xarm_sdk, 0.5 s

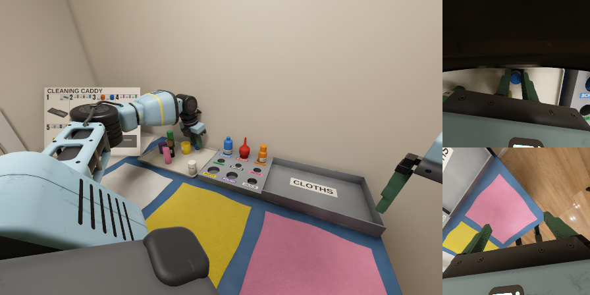R 497 19 204, 0 0 -100, 0 -100 0, 110. L 494 701 24, 21 6 -97, 30 -96 1, 23. Base. Head 55 30. Camera 189 74 407, 50 71 -50, 82 -57 0
right.set_servo_cartesian([497.5, 18.5, 203.7, -179.9, -0.1, 0.0])
right.set_gripper_position(850)
left.set_servo_cartesian([494.2, 701.4, 23.7, 179.6, -12.9, 17.3])
left.set_gripper_position(174)
base.move(0.0, 0.0, 0.0)
head.move(55.1, 29.9)

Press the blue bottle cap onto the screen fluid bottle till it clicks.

right.set_servo_cartesian([498.2, 19.0, 203.4, -180.0, -0.1, 0.0])
left.set_servo_cartesian([495.3, 694.1, 86.5, 179.4, -12.6, 17.8])
left.set_gripper_position(2)
base.move(0.0, 0.1, 0.0)
head.move(55.0, 29.9)
